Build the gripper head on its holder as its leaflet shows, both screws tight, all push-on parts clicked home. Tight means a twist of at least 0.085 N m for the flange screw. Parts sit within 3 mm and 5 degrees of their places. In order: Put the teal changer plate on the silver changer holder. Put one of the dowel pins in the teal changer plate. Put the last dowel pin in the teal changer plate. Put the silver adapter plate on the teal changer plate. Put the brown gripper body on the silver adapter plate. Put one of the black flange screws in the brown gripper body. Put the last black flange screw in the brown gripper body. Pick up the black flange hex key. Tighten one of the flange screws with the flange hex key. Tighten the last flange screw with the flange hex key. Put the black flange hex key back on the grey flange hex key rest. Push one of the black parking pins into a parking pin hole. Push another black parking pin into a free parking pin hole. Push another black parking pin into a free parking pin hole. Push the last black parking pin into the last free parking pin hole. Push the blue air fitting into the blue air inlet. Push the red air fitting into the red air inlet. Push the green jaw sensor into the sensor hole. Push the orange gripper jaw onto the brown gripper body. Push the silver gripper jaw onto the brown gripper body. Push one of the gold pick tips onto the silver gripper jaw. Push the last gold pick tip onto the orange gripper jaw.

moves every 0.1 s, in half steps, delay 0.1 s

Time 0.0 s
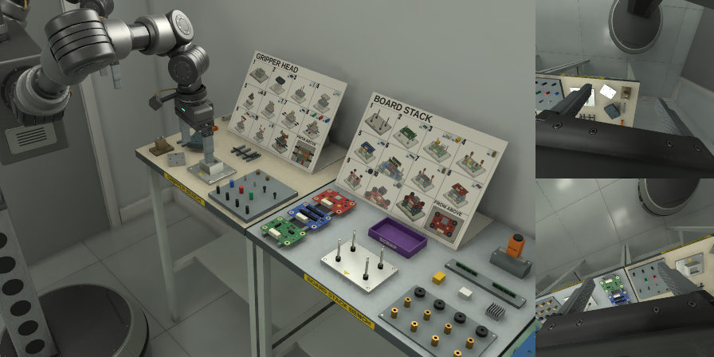C533 R453662532500600500446500584110e411579487 L380654623500600500446500584110e343558671

hold
R500496500 L500496500
R500488500e500488500 L500488500e500488500
R500474500e500474500 L500476500e500474500
R500462500e500462500 L500464502e500462500
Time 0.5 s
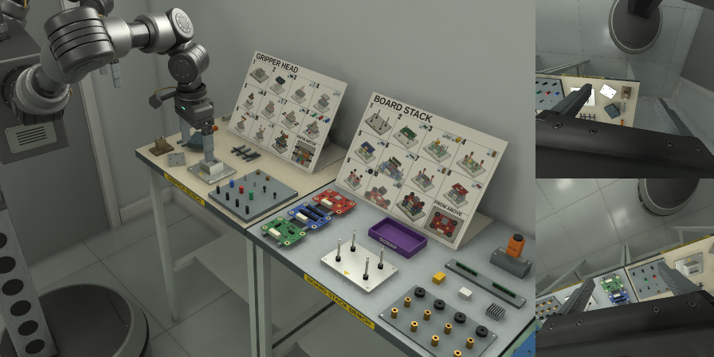C533 R453660532500600500446500584110e411578487 L381652623500600500446500584110e342557671

R498454502e498456500 L498454502e498456502
R498444502e496450501 L498442500e494452501
R500448500e498452502 L500448500e496454501
R500454500e500456500 L500456500e500456500
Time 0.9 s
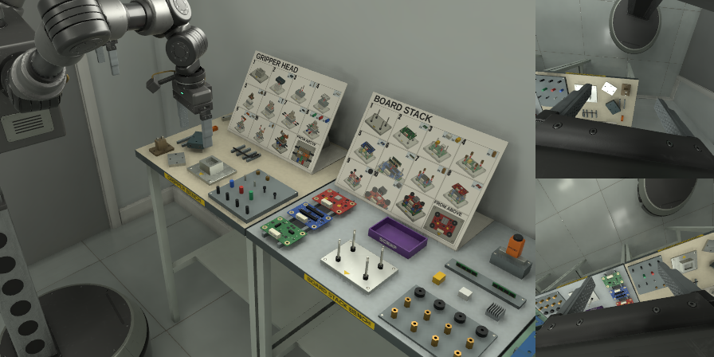C533 R453650532500600500446500584110e411569487 L380642623500600500446500584110e342548671

R500458500e502458500 L500458500e502456500
R500458500e500456500 L500456500e500456500
R500458500e500456500 L500456500e500456500
R498456500e500456500 L498456502e500456500
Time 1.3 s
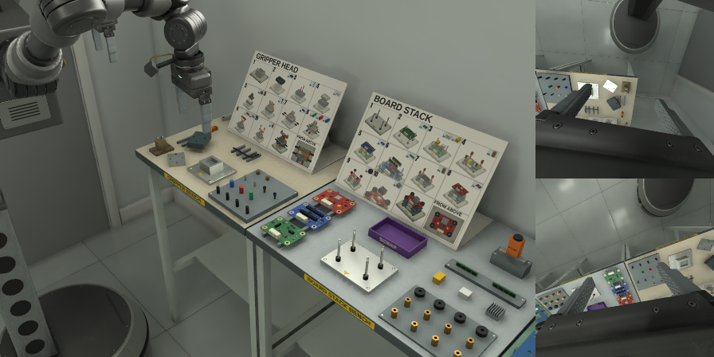C533 R453641532500600500446500584110e411560487 L381633623500600500446500584110e342539671

R498454502e500456500 L498456502e500456500
R498456502e500458500 L500456500e500456500
R500458500e500458500 L500458500e500458500
R500460500e500458500 L500460500e502458500
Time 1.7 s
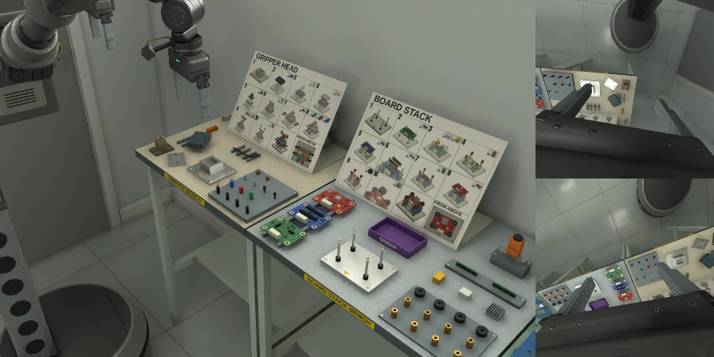C533 R453632532500600500446500584110e411551487 L380624623500600500446500584110e341530671

R500458500e500458500 L500458500e500458500
R500458500e500458500 L500458500e500458500
R500458500e500458500 L500458502e500458500
R500462500e502460498 L498462502e504460501
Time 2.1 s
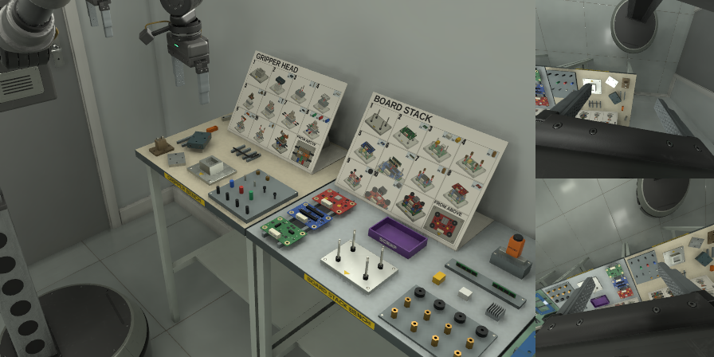C533 R453623532500600500446500584110e411542487 L380615623500600500446500584110e342521671

R500470502e507466497 L500472500e508462500
R500484502e505480497 L500484500e506478499
hold
hold
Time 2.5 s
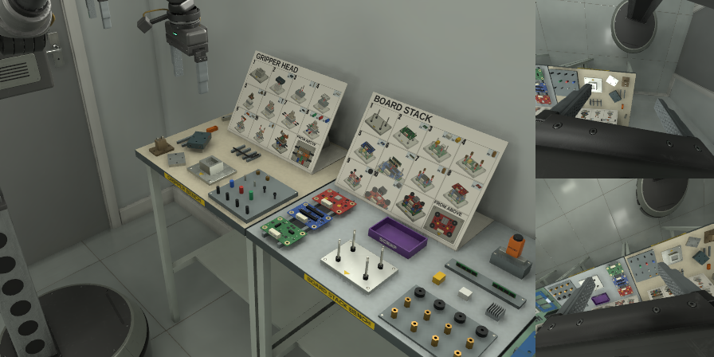C533 R453618532500600500446500584110e412535487 L380610623500600500446500584110e343514671

hold
hold
hold
hold
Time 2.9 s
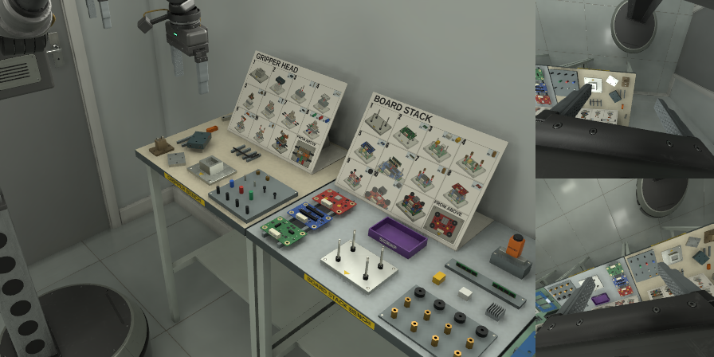C533 R453618532500600500446500584110e412535487 L380610623500600500446500584110e343514671

L500500500 B500500496
B500500489
B500500481
B500500474
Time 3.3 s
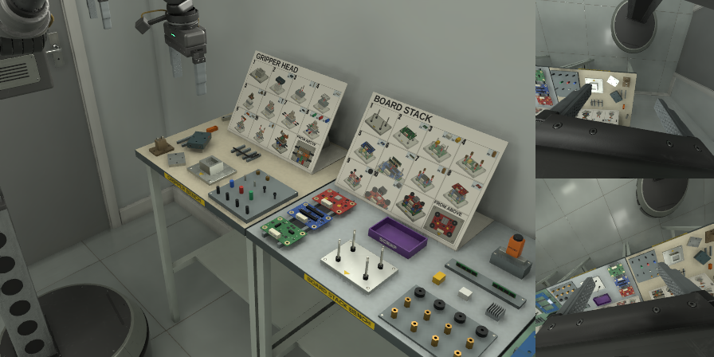C533 R452618529500600500448500585110e410535485 L381610622500600500447500585110e344514671

R497500495 B500500467
B500500460
B500500453
R500498498 L500500498 B500500447
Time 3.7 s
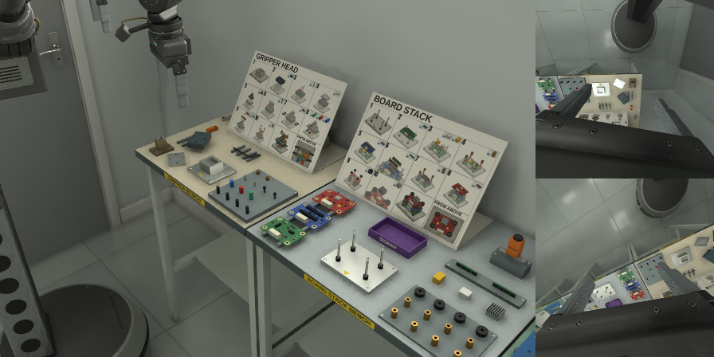C533 R444618513500600500457500590110e399535476 L384610614500600500457500590110e351514667

B500500441
R498500498 B500500437
B500500431
B500500427
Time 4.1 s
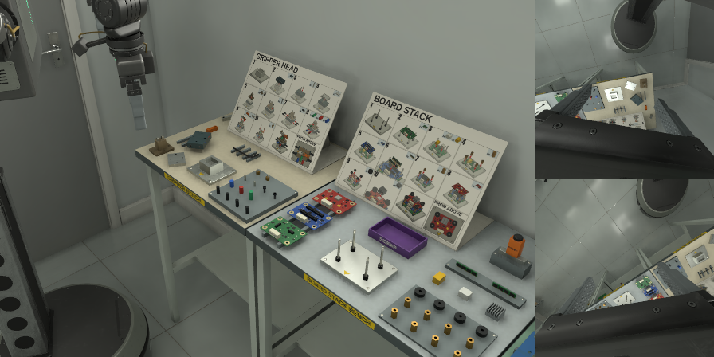C533 R428618490500600500474500597110e378535462 L388610599500600500474500597110e365514658

R498498498 L498498498 B500500425
B500500421
B500500418
B500500417
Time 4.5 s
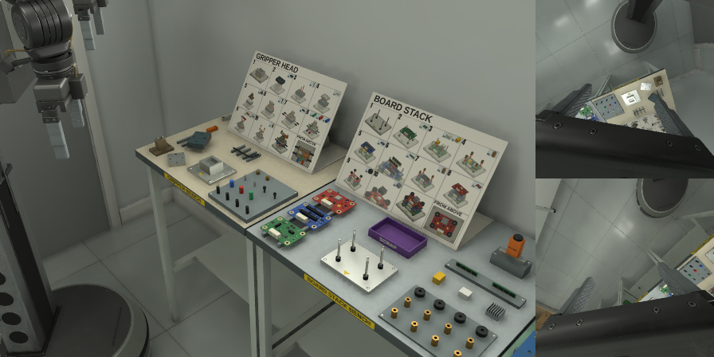C533 R401618464500600500498500600110e347535449 L388610581500600500498500600110e379514643

B500500417
B500500417
B500500417
B500500420
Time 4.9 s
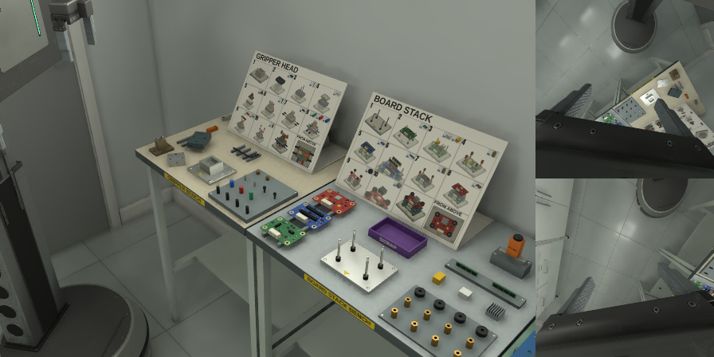C533 R367618445500600500523500597110e310535444 L383610561500600500523500597110e390514624

B500500421
B500500424
B500500427
B500500432
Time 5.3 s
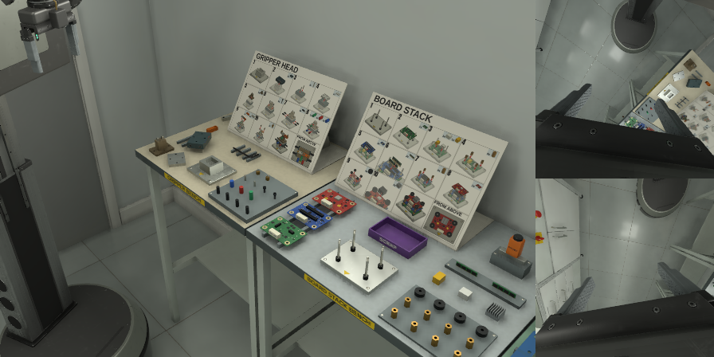C533 R331618436500600500545500589110e275535448 L374610544500600500545500589110e396514603

B500500436
B500500442
B500500448
R503500502 B500500455
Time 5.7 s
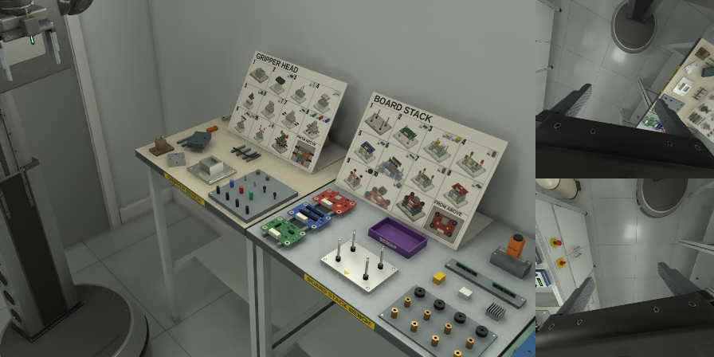C533 R302618434500600500561500579110e249535457 L365610533500600500561500579110e397514586

B500500462
L504500502 B500500468
B500500475
R502498501 B500500484
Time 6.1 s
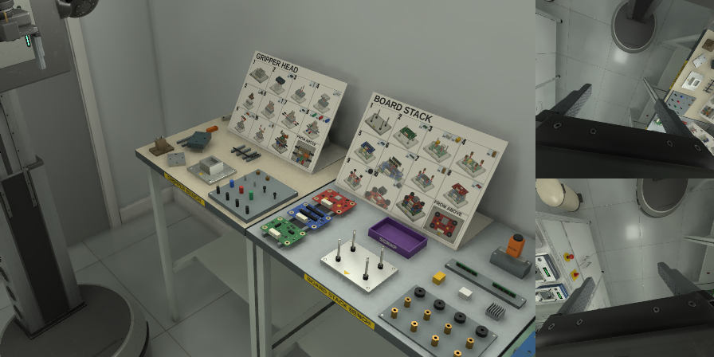C533 R285618436500600500570500572110e233535466 L358610527500600500569500572110e396514576

R504498500 B500500491
B501500497
L504500502 B507500500
B515500501
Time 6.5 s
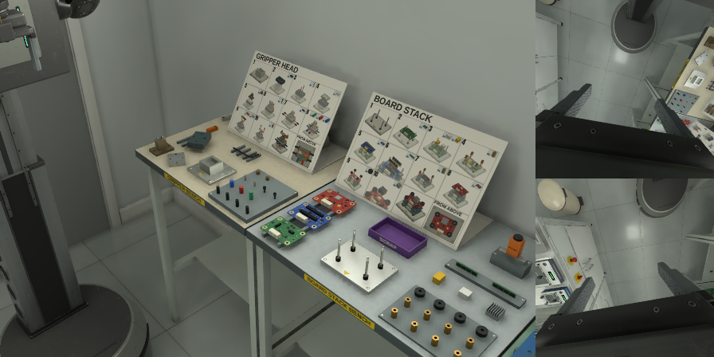C533 R282618437500600500571500570110e230535468 L357610526500600500571500570110e396514573

B523500500
B531500500
B539500500
B545500500
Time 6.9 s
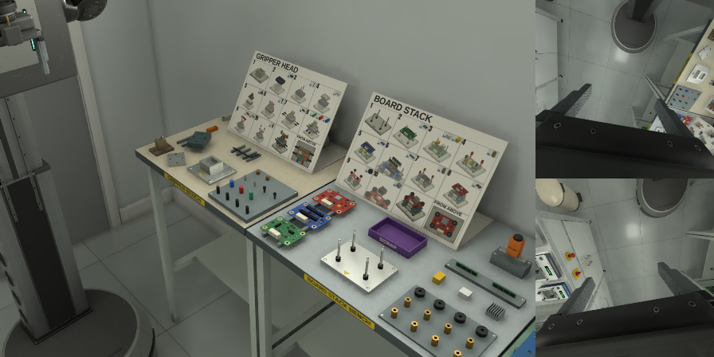C533 R289618429500600500571500570110e236535461 L365610518500600500571500570110e403514566

B552500500
R502500501 B558500499
B561500499
B565500499
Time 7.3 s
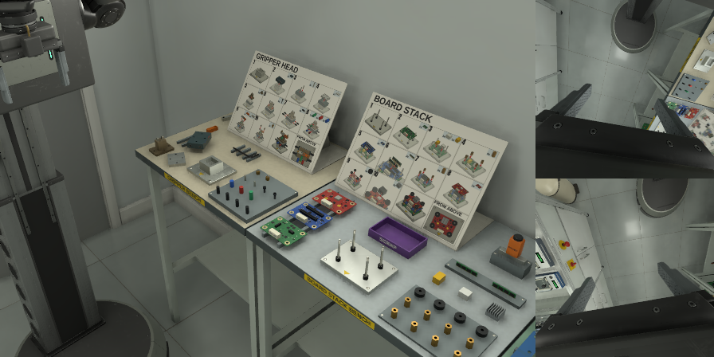C533 R306618412500600500571500570110e252535445 L381610501500600500571500570110e418514550

B568500499
B570500499
B570500500
B570500500
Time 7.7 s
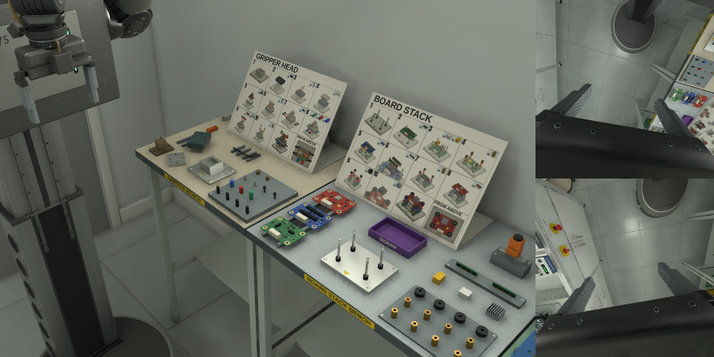C533 R327618390500600500572500570110e272535425 L402610479500600500571500570110e439514529

B567500499
B565500499
B563500499
B559500499
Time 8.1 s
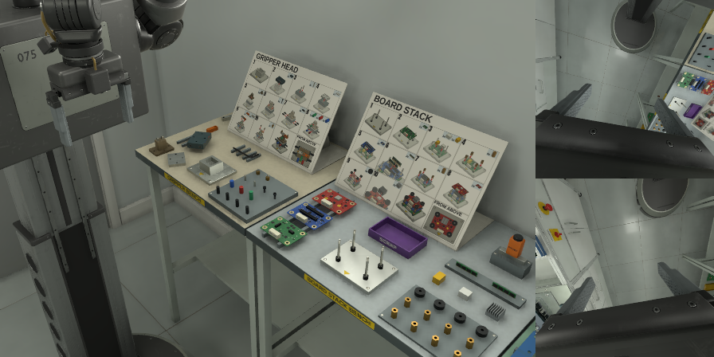C533 R345618371500600500572500570110e293535403 L421610460500600500572500570110e460514507

B553500499
B547500500
B540500500
B533500500
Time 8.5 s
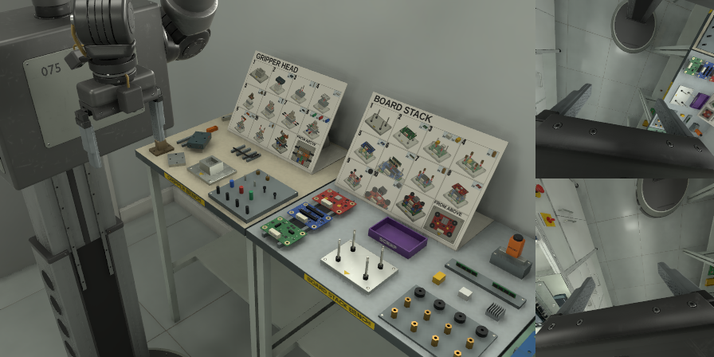C533 R362618354500600500572500570110e309535386 L438610443500600500572500570110e476514490

B525500500
B518500500
B510500500
B503500501
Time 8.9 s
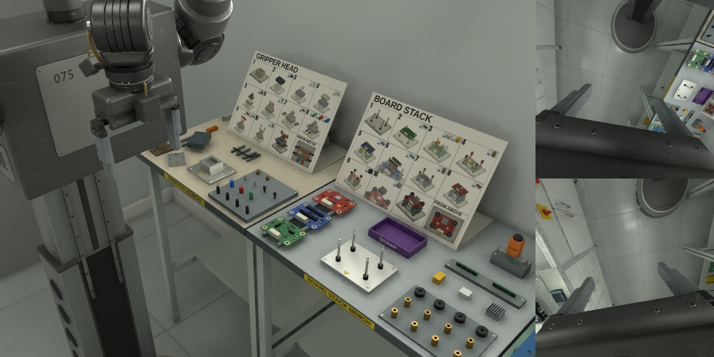C533 R370618345500600500572500570110e317535378 L446610434500600500572500570110e485514481

B499500506
B499500514
B500500523
B500500530
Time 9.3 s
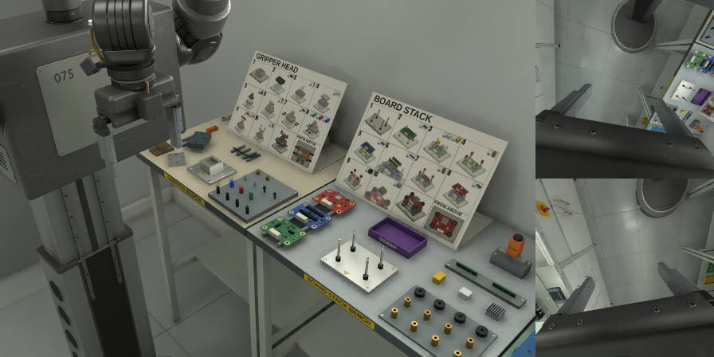C533 R373618345500600500570500572110e320535376 L447610436500600500570500572110e485514482

R510500498 B500500536
R507500499 B500500543
L501500503 B500500549
B500500554
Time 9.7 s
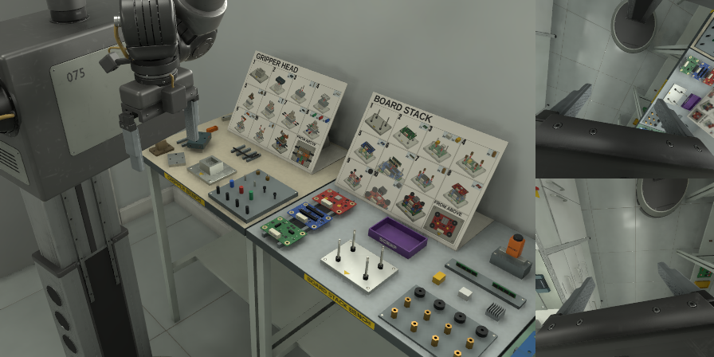C533 R393618343500600500561500579110e334535368 L455610442500600500561500579110e487514492

B500500560
B500500564
R504500501 L503500502 B500500569
B500500573
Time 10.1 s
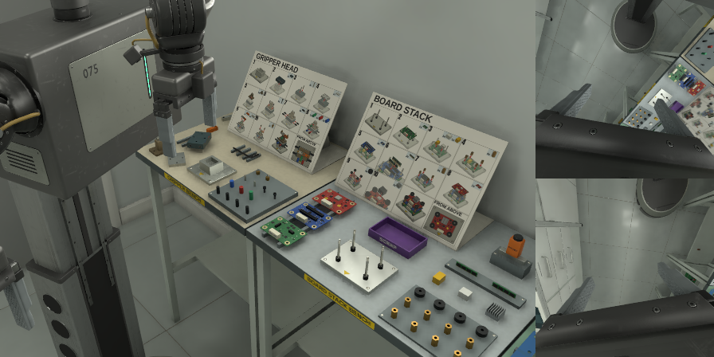C533 R422618345500600500545500589110e358535359 L464610454500600500545500589110e486514508

B500500576
B500500580
B500500581
B500500582
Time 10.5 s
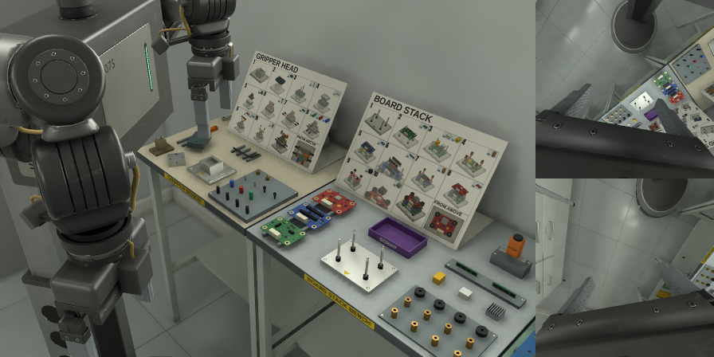C533 R457618355500600500523500597110e392535353 L473610470500600500523500597110e482514528

B500500582
B500500584
B500500582
B500500581
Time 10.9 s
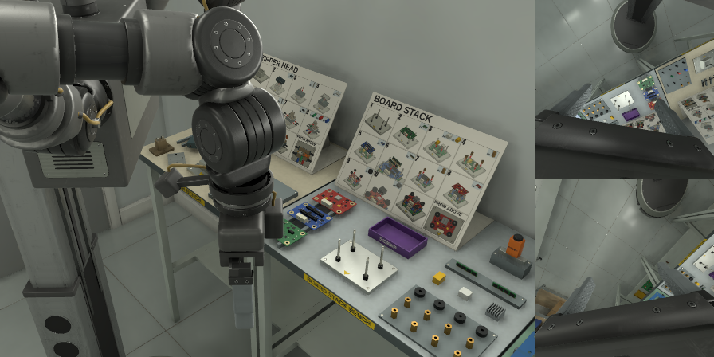C533 R491618374500600500498500600110e428535356 L477610490500600500497500600110e471514548

B500500579
B500500576
B500500573
B500500570
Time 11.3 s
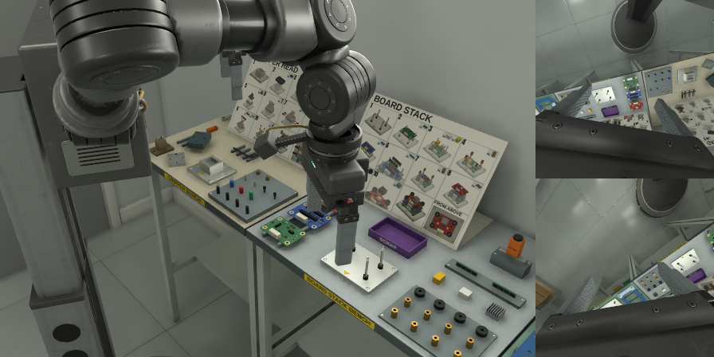C533 R518618400500600500474500597110e461535368 L477610509500600500474500597110e457514564

B500500563
B500500558
B500500553
B500500548
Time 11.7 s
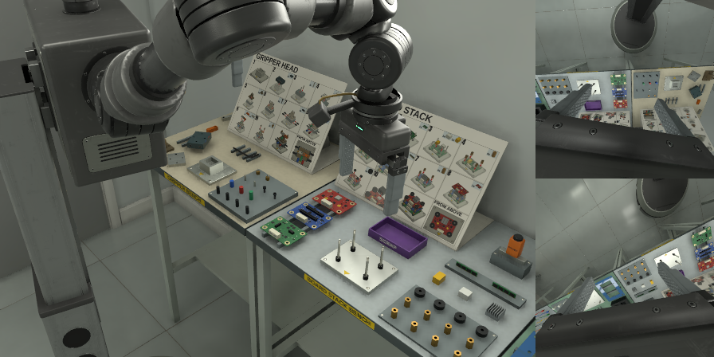C533 R535618424500600500456500590110e486535383 L473610524500600500456500590110e443514575

R498500498 B500500542
B500500534
L500500498 B500500527
B500500519
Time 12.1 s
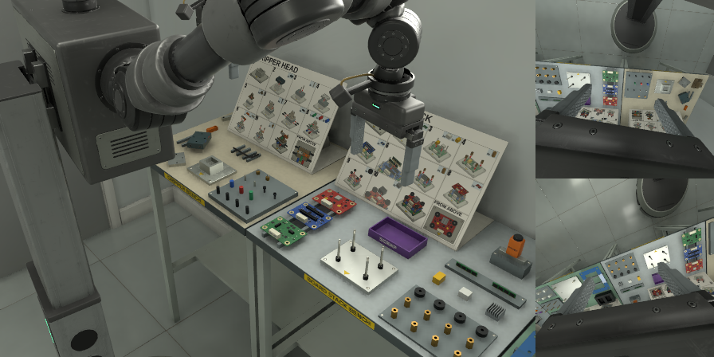C533 R542618441500600500446500584110e500535395 L470610533500600500445500584110e432514580

R499500496 B500500513
hold
L500498498
hold
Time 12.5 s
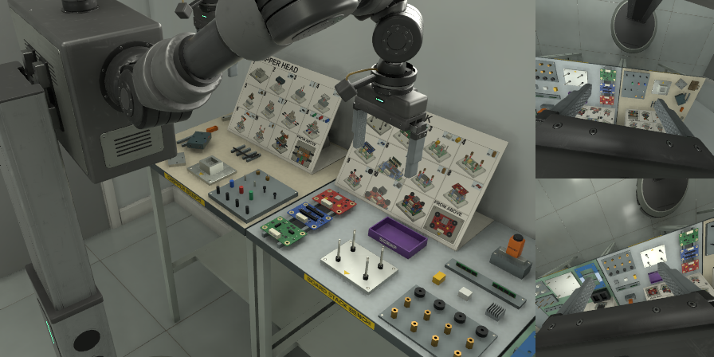C533 R544618445500600500443500582110e504535399 L468610535500600500443500582110e429514581

hold
hold
hold
L496512517500486500500
L490528533500470500497
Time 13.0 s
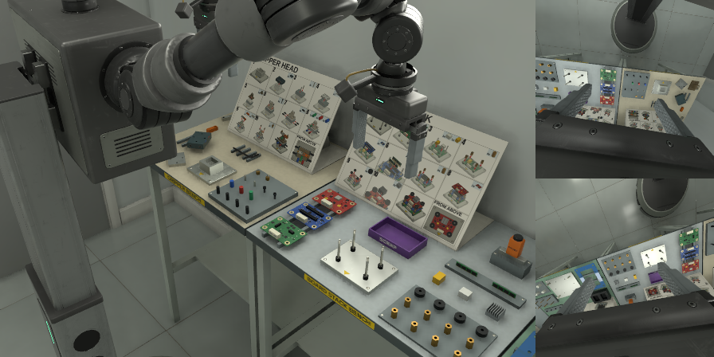C533 R544618445500600500443500582110e504535399 L469610534500600500443500582110e429514581

L485544552500454500500
L484552566500444500495
L483558572500438500500
L481560571500436500497e506532559
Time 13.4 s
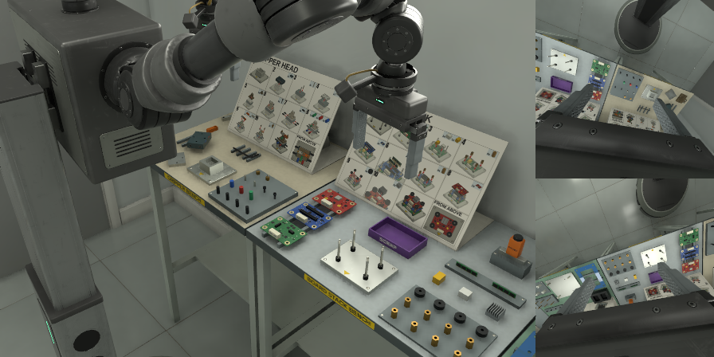C533 R544618445500600500443500582110e504535399 L466618544500600500421500562105e431518590

L481558571500436500500e503532556
L481556570500436500500e501534556
L481558570500436500500e500538558
L481560571500436500496e500540558
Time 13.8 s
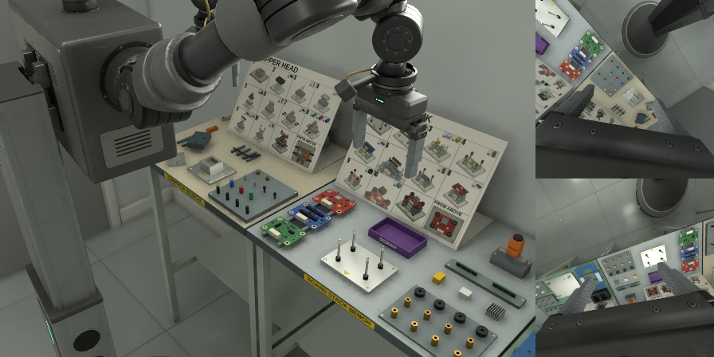C533 R544618445500600500443500582110e504535399 L462630559500600500402500520102e432525602

L480560573500436500500
L480558573502436500500
L483558572502438500500
L483558570500438500496
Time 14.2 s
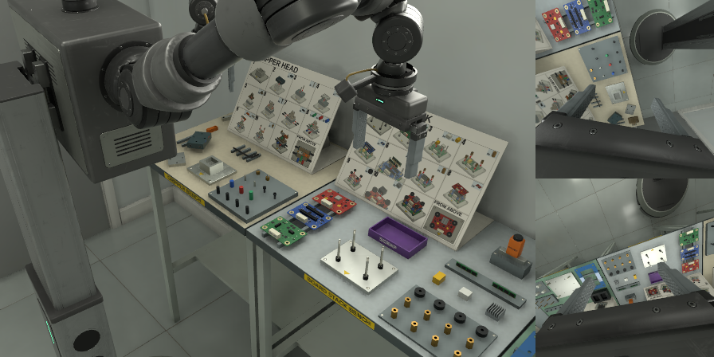C533 R544618445500600500443500582110e504535399 L458643574500600500404500473098e431534615

L481558570500436500500
L481558570500436500500e476566566
L481558571502436499500e468578574
L481558571502436499495e462584571
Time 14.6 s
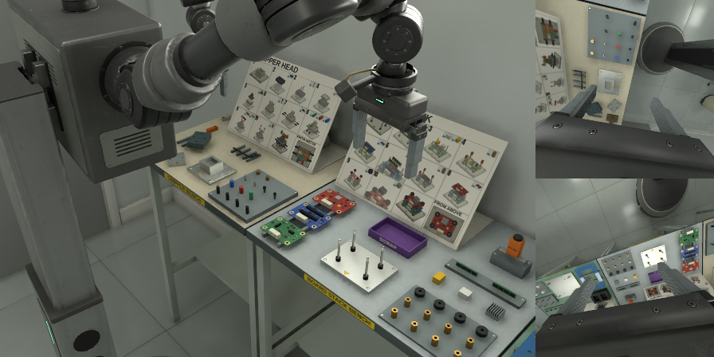C533 R544618445500600500443500582110e504535399 L455655588499600499425499433094e428546628

L482562576500434500500e452588569
L481564578500432500500e448588562
L479566577502430500500e446578553
L479566577502430500495e441580547
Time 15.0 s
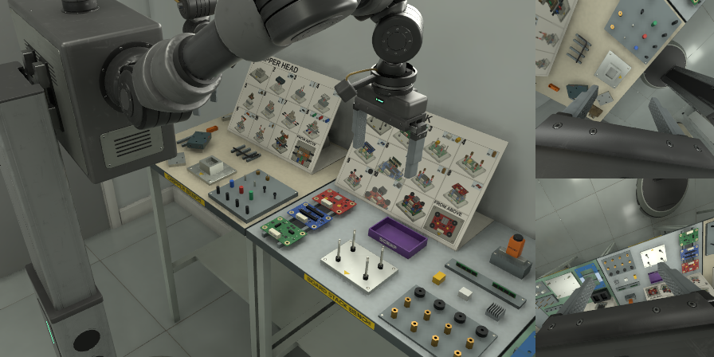C533 R544618445500600500443500582110e504535399 L451668603500600499464499407089e418564642

L479564577500430500500e439572539
L479564579500430498500
L479564579502430499500e444560526
L481564578502430500496e445568522
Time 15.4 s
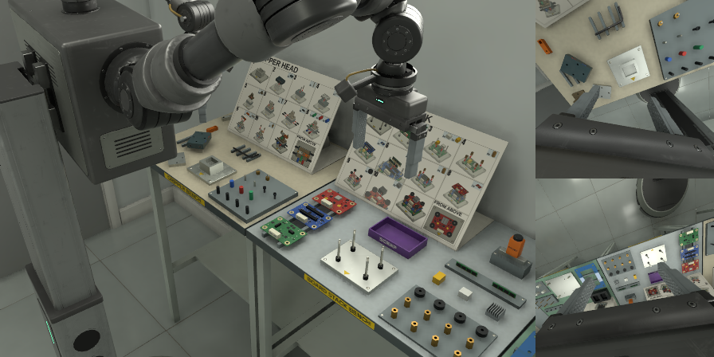C533 R544618445500600500443500582110e504536399 L446682620500600499515499401084e405579651

L481566578500430500500e451562517
L481566578500430498497e458550510
L481562578502430499500
L479564579502430500500
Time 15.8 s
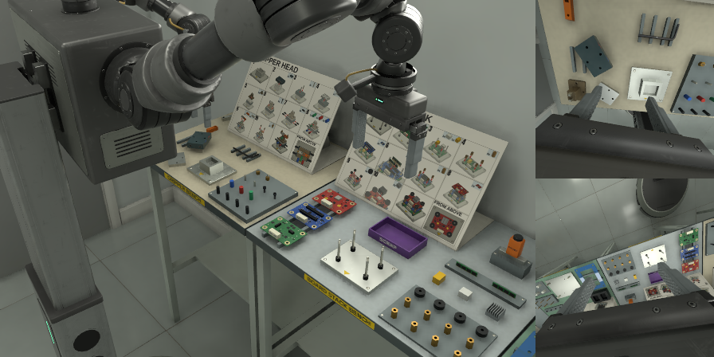C533 R544618445500600500443500582110e504535399 L443694634499600499556500417077e395591654

L482562576500432500500
L484558568500438498497
L487560554502450499500
L491558539502466499500
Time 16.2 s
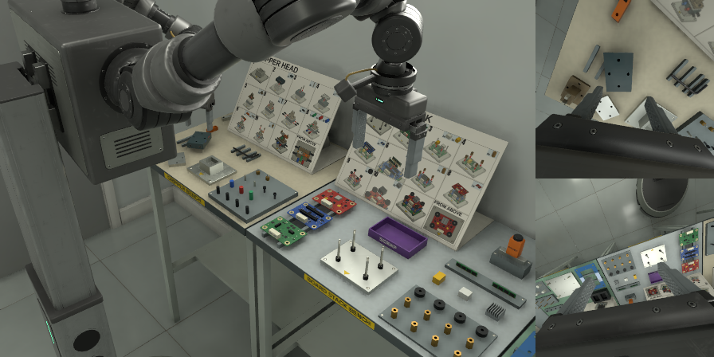C533 R544618445500600500443500582110e504535399 L438708652500600499591500459074e391600654

L498542518500482500500
L499526506500494500500
L502512499
L500506498
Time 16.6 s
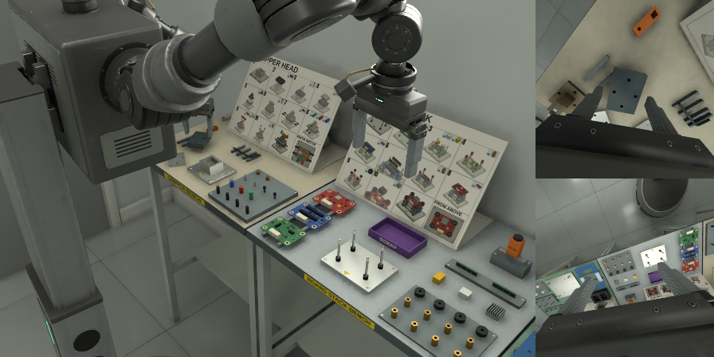C533 R544618445500600500443500582110e504535399 L437718657500600499597500475074e391607653

hold
hold
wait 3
L500502500
L500506498
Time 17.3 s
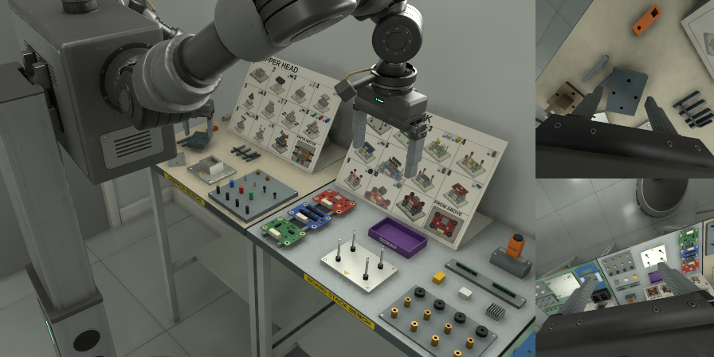C533 R544618445500600500443500582110e504535399 L437719657500600500597500475074e392607653

L500510498
L500512498
L500512500
L500512500
